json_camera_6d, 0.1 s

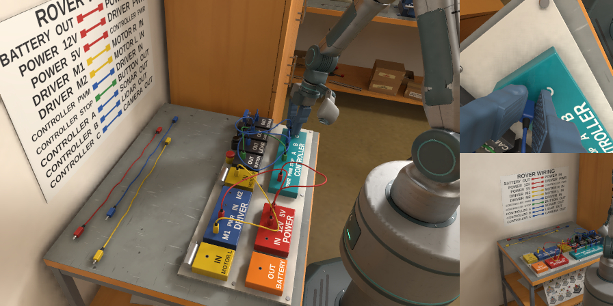R 218 -76 1153, -23 84 50, 42 55 -72, 11. Base. Camera 726, 5 -76 -65
{"arm": {"position": [0.218, -0.076, 1.153], "rotation": [0.879, -0.041, 0.474, 0.417, 0.548, -0.725], "gripper": 0.011}, "base": [0.000, 0.000, 0.000]}

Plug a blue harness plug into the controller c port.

{"arm": {"position": [0.218, -0.072, 1.155], "rotation": [0.882, -0.047, 0.469, 0.416, 0.545, -0.728], "gripper": 0.000}, "base": [0.000, 0.000, 0.000]}
